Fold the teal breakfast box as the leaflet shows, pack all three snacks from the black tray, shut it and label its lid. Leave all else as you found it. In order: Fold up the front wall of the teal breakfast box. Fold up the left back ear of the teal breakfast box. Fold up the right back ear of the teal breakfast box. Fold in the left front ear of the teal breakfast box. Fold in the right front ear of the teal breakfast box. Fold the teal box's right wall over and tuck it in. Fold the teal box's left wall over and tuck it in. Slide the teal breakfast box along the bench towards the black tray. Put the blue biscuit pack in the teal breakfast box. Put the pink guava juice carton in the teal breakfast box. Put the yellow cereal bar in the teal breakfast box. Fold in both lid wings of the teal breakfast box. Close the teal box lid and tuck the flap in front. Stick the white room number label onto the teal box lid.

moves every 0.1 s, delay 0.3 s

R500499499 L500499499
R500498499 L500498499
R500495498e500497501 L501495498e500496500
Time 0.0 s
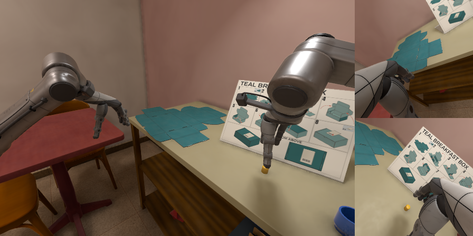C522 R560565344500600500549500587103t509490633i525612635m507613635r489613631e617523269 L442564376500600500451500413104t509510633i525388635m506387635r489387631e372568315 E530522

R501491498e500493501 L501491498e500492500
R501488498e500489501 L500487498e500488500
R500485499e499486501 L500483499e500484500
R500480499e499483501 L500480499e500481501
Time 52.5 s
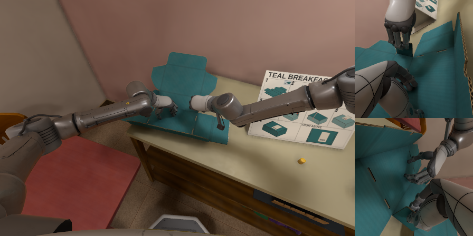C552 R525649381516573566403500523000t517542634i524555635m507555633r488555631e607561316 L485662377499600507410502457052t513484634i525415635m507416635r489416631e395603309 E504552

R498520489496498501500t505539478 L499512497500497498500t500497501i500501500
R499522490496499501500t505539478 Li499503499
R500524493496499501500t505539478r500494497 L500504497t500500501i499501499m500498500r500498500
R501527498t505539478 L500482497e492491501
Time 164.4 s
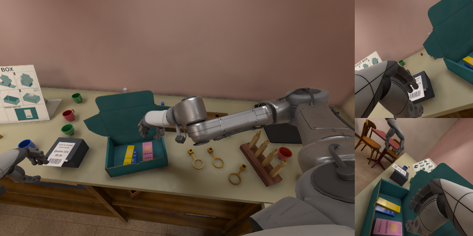C546 R473628346478597514406476524024t515530634i525571636m507571636r488572631e596582337 L384628310506598518512518402035t514475634i525424635m506423635r488423631e347565197 E478546

B471524477
B462531470
B458534467
B458534468
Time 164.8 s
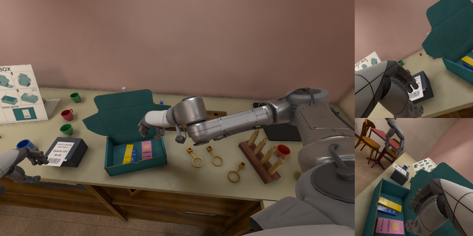C546 R473628345478597513406476524024t515530634i525571636m507571636r488572631e596582333 L384628309506598518512517402035t514475634i525424635m506423635r488423631e346564195 E478546

B464530472
B473522479
B485512488
hold
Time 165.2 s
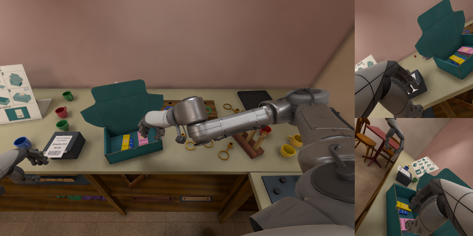C546 R473627346478597514406475524024t515530634i525571636m507571636r488572631e596582338 L384627310506598519512518402035t514475634i525424635m506423635r488423631e347565198 E478546

hold
hold
hold
hold
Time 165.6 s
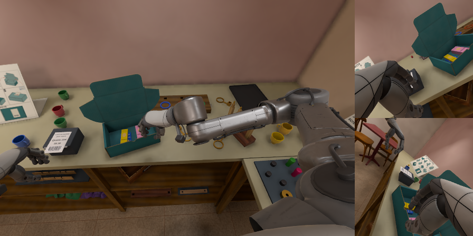C546 R473628347478597514406476524024t515530634i525571636m507571636r488572631e596582339 L384628311506598519512518402035t514475634i525424635m506423635r488423631e347565199 E478546

hold
hold
hold
hold
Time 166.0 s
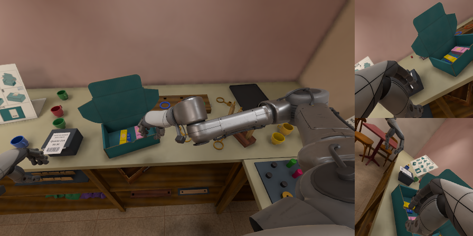C546 R473628346478597514406475524024t515530634i525571636m507571636r488572631e596582337 L384628310506598518512518402035t514475634i525424635m506423635r488423631e347564197 E478546

hold
R510494521492509505500 L500494518501497493500t501496500i500502500m500503500r500504500
R520490544485518511500 L499489539502493485500t501495500i500504500m500504500r500505500
R524489555482521513500 L499487548503492483500t501495500m500504500r500505500
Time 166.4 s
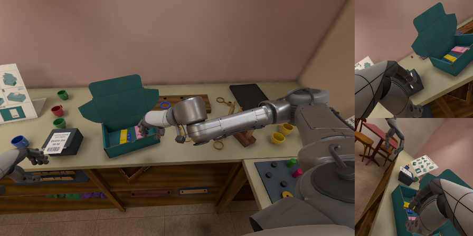C546 R473628346478597514406476524024t515530634i525571636m507571636r488572631e596582337 L384628310506598518512518402035t514475634i525424635m506423635r488423631e347565197 E478546

R524490555481521513500 L499487548503491483500i500504500m500504500
R524489553482521513500 L499487546503491482500t500493499m500501500
R523488552482521513500 L499487545504491483500t500499500i500500501
R523489551482521512500 L498488545504491483500t500496499i500502500m500501500e505515534
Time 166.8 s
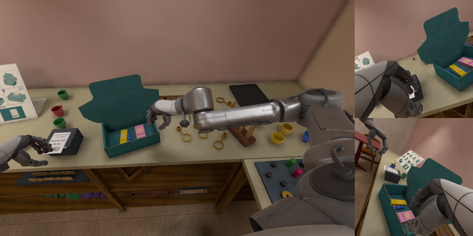C546 R478624361468595501417471547024t515531634i525571636m507571636r488572631e603580333 L384624324522595522523517404028t515471634i525427635m506427635r488427631e346569206 E478546

R522490552482522512500 L498490546503492483500t500503500i500501500e507515537
R517491553482522512500 L498491547503492483500e510519537
R509492553482522512500 L499493547503491483500e513522537
R492495549483521512500 L498497547503490483500e515521538
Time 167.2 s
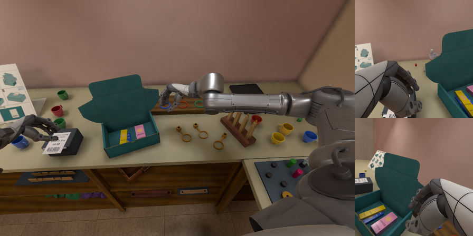C546 R488620383449585488442476578024t515531634i525571636m507571636r488572631e608577331 L384619344543585529539512409022t516467634i525429636m506428635r488428631e348576220 E478546

R477501541484520511500t500502500i500497500m500498500r500498500 L500500545504491484500t500499500i500502500m500501500r500502500e517521537
R467507519490513507500t500503499i500497499m500498499r500497500 L513506533503494490500t500499500i500501500m500499500r500503500
R464511496t501511497i499493498m500496498r500493500 L526511519t500494499i500504499m500501500r500506500
R471510487t500502500i500497500m500497500r500498500e477521502 L527510509t500500501i500501500r500501500
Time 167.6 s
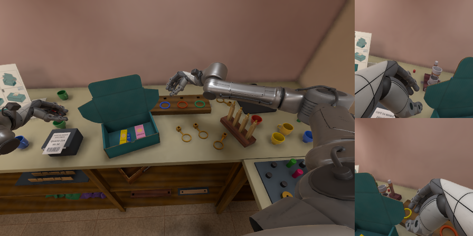C546 R490616406430570486473493596024t515531634i525571636m507571636r488572631e602580333 L384616365559571538552503414023t515469634i525430635m506429635r488428631e352583236 E478546

R481506489t500501501i500497501m500496501r500496500 L521507504t500498500i500504500m500504500r500503500
R489503493t500499502i501498501m500497501r500495500 L512504503t500498501m500504501r500505500
R493503496500501500500t500502501i500495500m500495500 L507503502500499500500t501496500i500504500m500504500
R497501496500506500500t501505500i500494500m500494500r500494500 L504501499500494500500t501496500i500505500m500505500r500506500
